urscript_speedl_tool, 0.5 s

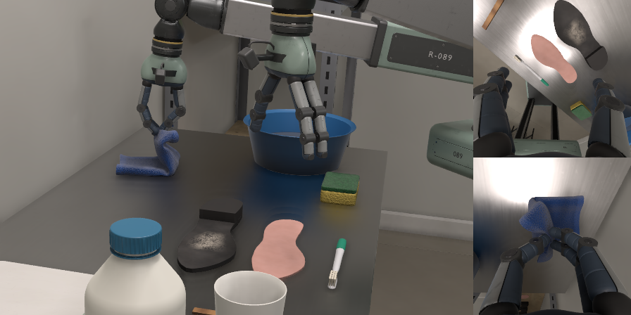R -143 371 1382, -10 99 0, -99 -10 -4, 0, tips 0 -11 146, 12 4 146, -12 3 146. L 81 272 996, 0 100 0, -52 0 85, 126, tips 0 75 145, 12 -74 147, -12 -74 147. Camera 462, 1 30 95, 100 -4 0

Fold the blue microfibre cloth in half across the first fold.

speedl(in_tool([0.001, 0.040, 0.077, -0.18, 0.00, 0.00]), a=5) # right
rq_move(255) # right
set_thumb([0.000, 0.000, 0.000]) # right
set_index([0.000, 0.000, 0.000]) # right
set_middle([0.000, 0.000, 0.000]) # right
speedl(in_tool([0.000, 0.000, 0.000, 0.00, 0.00, 0.00]), a=5) # left
rq_move(0) # left
set_thumb([0.000, 0.000, 0.000]) # left
set_index([0.000, 0.000, 0.000]) # left
set_middle([0.000, 0.000, 0.000]) # left
